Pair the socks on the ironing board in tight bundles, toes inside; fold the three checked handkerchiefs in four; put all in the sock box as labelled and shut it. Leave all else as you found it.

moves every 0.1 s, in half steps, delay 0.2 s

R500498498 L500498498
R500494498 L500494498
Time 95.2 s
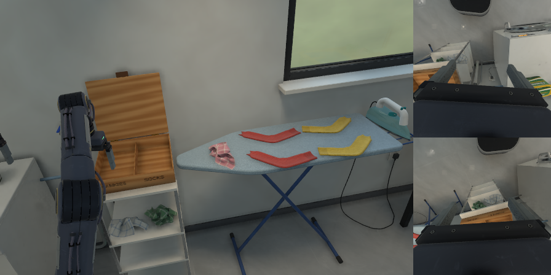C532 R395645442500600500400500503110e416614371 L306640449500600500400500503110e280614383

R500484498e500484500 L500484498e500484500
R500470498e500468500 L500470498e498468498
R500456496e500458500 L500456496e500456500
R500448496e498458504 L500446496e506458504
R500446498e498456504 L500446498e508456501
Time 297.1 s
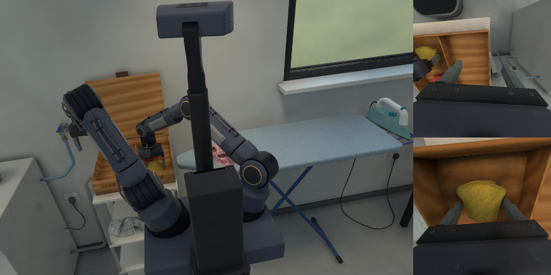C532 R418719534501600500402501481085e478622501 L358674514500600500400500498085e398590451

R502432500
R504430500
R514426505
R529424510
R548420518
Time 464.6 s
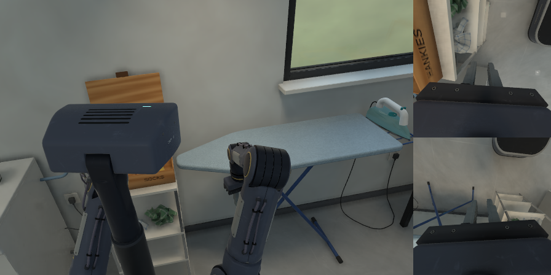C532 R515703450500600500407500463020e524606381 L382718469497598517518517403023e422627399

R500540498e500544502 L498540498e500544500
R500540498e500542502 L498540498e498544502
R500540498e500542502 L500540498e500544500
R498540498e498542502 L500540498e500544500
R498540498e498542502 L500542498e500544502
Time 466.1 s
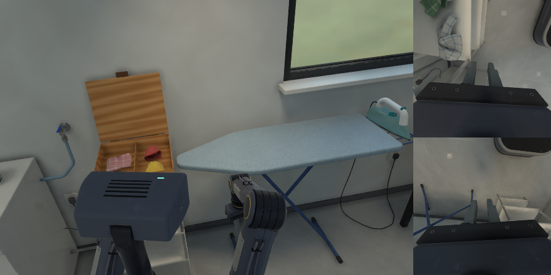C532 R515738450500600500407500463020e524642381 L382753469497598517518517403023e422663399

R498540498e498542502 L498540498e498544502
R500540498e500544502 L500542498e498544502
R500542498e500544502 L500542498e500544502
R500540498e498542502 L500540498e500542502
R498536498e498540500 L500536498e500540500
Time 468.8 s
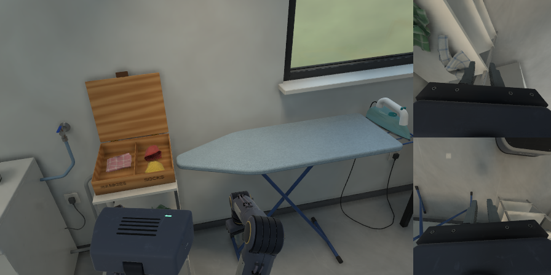C532 R515757450500600500407500463020e525662380 L382778480487595530454521413029e420685401

L499510518505532514500
L499510518503532514500
L499510518503532514500
L499510518505532514500
L499510516505532512500
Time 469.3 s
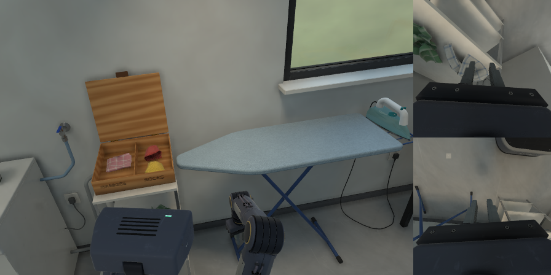C532 R515757450500600500407500463020e525662380 L381781485485592537428516432029e416685403

L499510516505532512500e481506508
L499510518505534514500
L499510518505532514500
L499510518505532514500
L499510518503532514500
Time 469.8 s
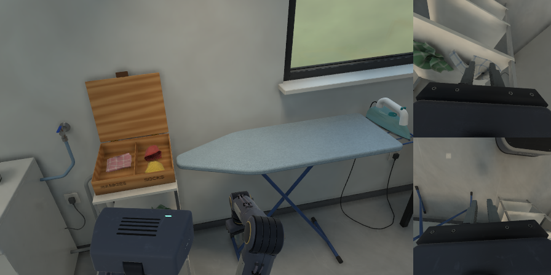C532 R515757450500600500407500463020e525662380 L381785490487588545410508457029e411687404

L499510518503530512500
L501506510502520506500
L498500502502508502500
L500498498
hold
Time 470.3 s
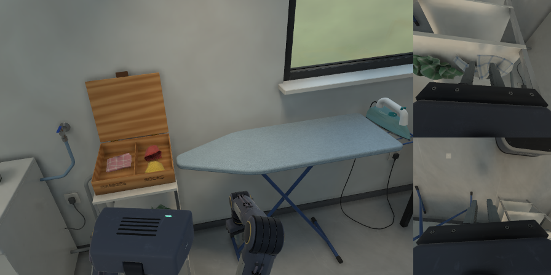C532 R515757450500600500407500463020e525662380 L381787494490586550402500480029e404688406

L500500500
L499508510
L498518522
L496522528
L496522528
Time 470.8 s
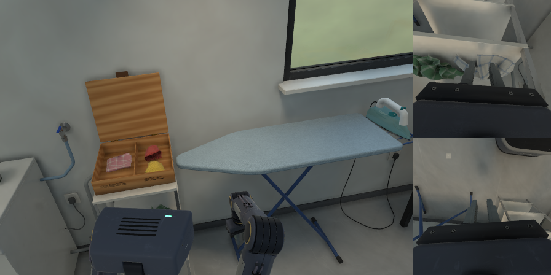C532 R515757449500600500407500463020e525662380 L381788496490586550402500480029e404689406

L494522529
L496522528
L496520526
L498520526
L499512516
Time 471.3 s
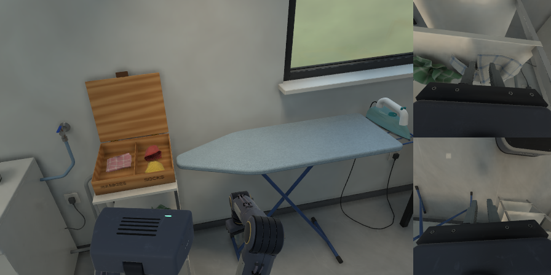C532 R515757450500600500407500463020e525662380 L380795504490586550402500480029e404697413

hold
hold
hold
L498504506
L497508512
L497512516
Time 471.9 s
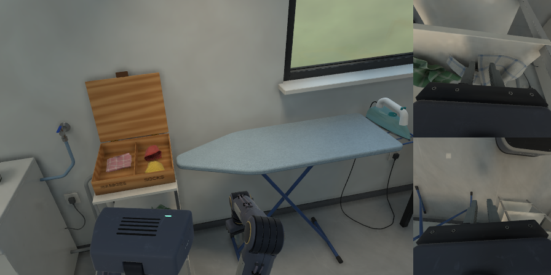C532 R515757449500600500407500463020e525662380 L380797507490586551402500480029e403702415

L497510514500500502500
L497506508
hold
hold
L500498498
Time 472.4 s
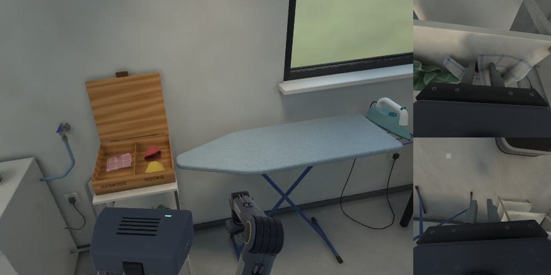C532 R515757450500600500407500463020e525662380 L379800510489586550402499480029e404707417

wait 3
L500502498
L500506498
L500508498
L500498498
hold
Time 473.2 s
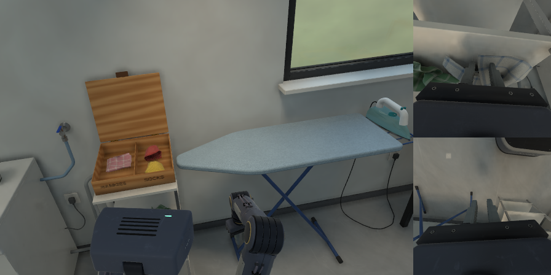C532 R515757449500600500407500463020e525662380 L379800511489585551402499480030e404707418

hold
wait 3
L500494496500500498500
L501490492
L501492486
L503498484
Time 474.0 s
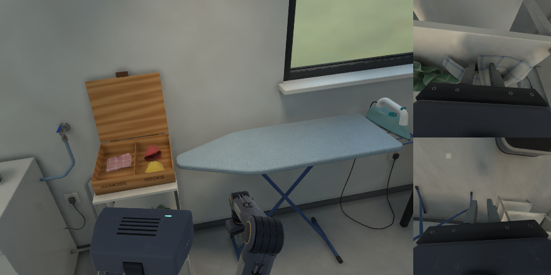C532 R515757450500600500407500463020e525662380 L379800510490586550402500480029e403706417

L501502488
L502504494
L500504498
hold
L498500500
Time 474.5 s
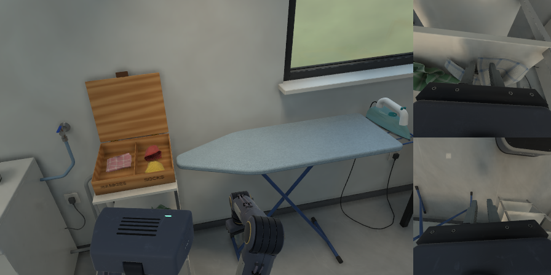C532 R515757450500600500407500463020e525662380 L380800508490586550402500480029e403704416

hold
L500500498
hold
hold
L500502498
L500504498
hold
L500506498
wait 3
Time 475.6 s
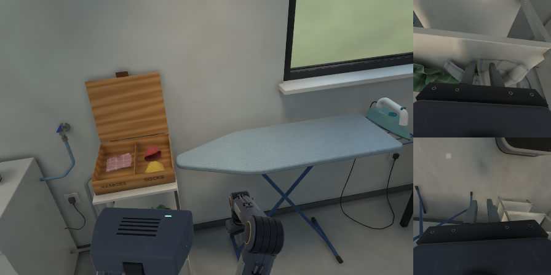C532 R515757449500600500407500463020e525662380 L380800508490586551402500480029e403704416

hold
hold
hold
hold
L500508498500500500500
L498506498498500502500
L498506496498500504500
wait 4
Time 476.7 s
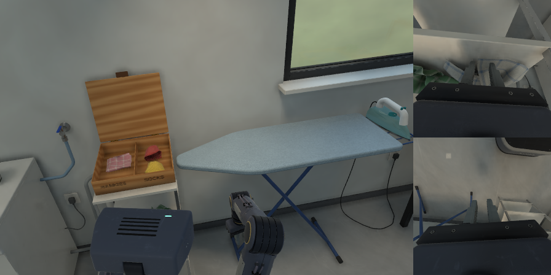C532 R515757449500600500407500463020e525662380 L380800508487585551402497480029e405705417

hold
L498508498
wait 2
L500508496498500498497
hold
L498508496498498500494
L496508496
L496508496500500498500
L496508496500500498495
L496508494498500498490
L498508494
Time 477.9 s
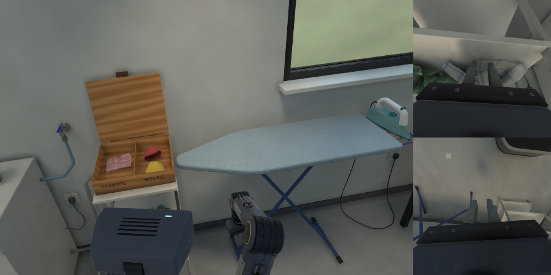C532 R515757449500600500407500463020e524662380 L379800508487585551402498480019e404705417

L496508496498500498497
hold
L496510496500500500495
L494510494500500500495
L492510495
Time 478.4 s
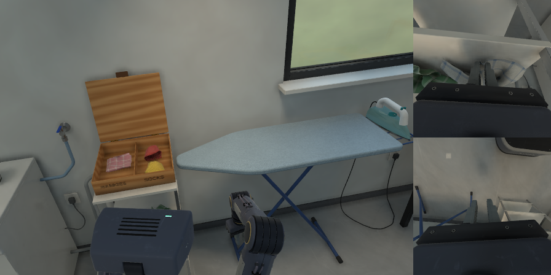C532 R515757449500600500407500463020e524662380 L378800508488586550402498480011e404705417

L490510495
L492510495
L494510494
hold
hold
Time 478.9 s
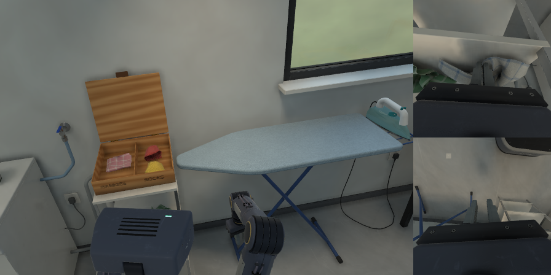C532 R515757449500600500407500463020e524662380 L377800507487585551402498480003e402705417

hold
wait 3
L499502490498500498500
L501492486496500496500
L505482484498500496500
L507474485500500496495
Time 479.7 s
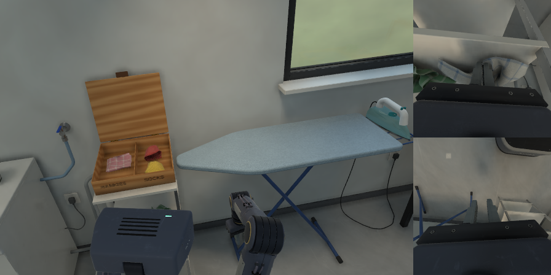C532 R515757450500600500407500463020e524662380 L376800506488586550402498480002e402703416

L509470483500500498500
L509470481
L512470479
L514468477
L516466477
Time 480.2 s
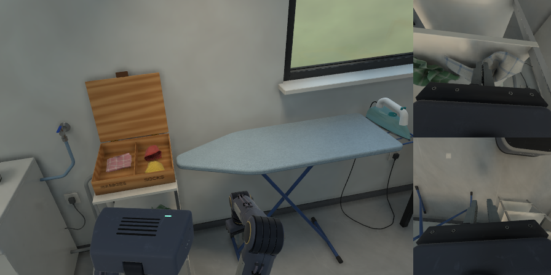C532 R515757450500600500407500463020e525662380 L378794502490586550402500480002e403696412

L516464475
L516464475
L516462473
L516462471
L514462471
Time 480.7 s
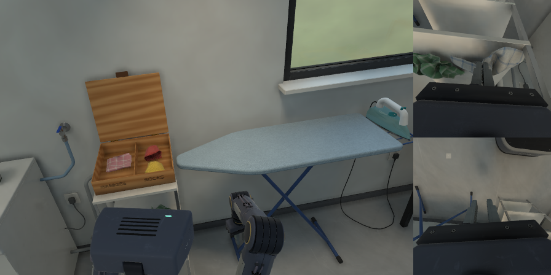C532 R515757450500600500407500463020e525662380 L383785496490586550402500480002e406687405

L514462471
L514458469
L513458465
L515456463
L513456463
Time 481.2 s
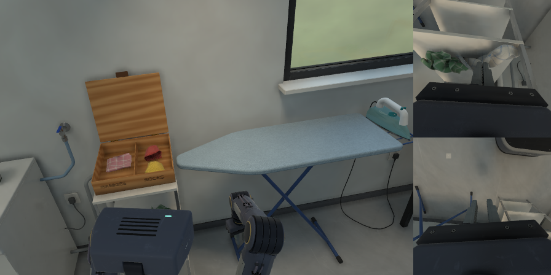C532 R515757450500600500407500463020e525662380 L387774488490586550402500480002e409678396

L513454461
L513452459
L513456463
L508472477
L503490490
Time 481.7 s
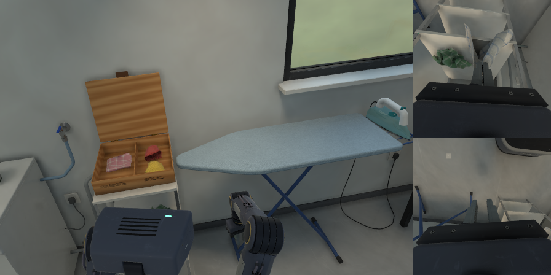C532 R515757449500600500407500463020e524662380 L390762478490586550402500480002e412669383

hold
hold
hold
hold
hold
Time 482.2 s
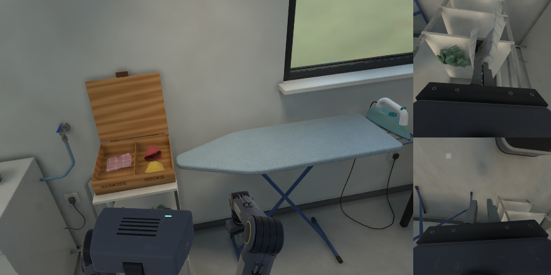C532 R515757450500600500407500463020e524662380 L391760476490586549402500480002e412668382

hold
hold
hold
hold
hold
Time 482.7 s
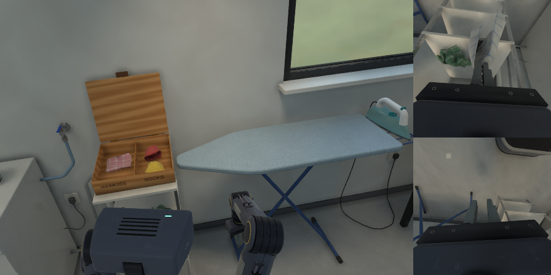C532 R515757450500600500407500463020e525662380 L391760476490586549402500480002e412668382

hold
hold
hold
hold
hold
